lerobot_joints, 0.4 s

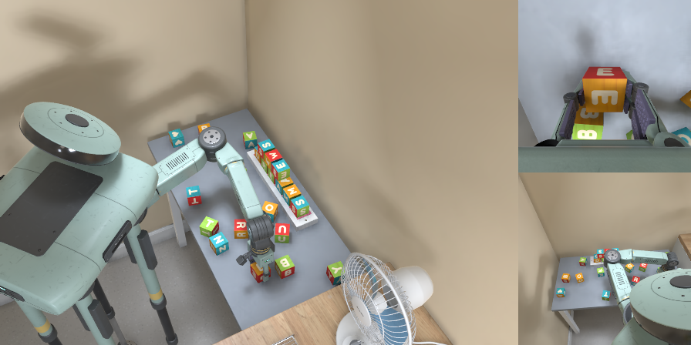R joints 21 98 94 116 85 83 79, 310 -435 28, 0 0 -100, 58 81 0, 50. Torso joints 607. Camera -559 -819 1620, 60 27 -75, 39 -92 -1
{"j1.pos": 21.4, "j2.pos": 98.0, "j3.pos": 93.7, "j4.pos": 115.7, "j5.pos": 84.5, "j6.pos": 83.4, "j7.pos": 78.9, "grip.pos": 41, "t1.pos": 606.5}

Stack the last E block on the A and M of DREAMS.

{"j1.pos": 18.9, "j2.pos": 102.1, "j3.pos": 87.6, "j4.pos": 114.6, "j5.pos": 78.3, "j6.pos": 87.2, "j7.pos": 78.1, "grip.pos": 35, "t1.pos": 606.6}
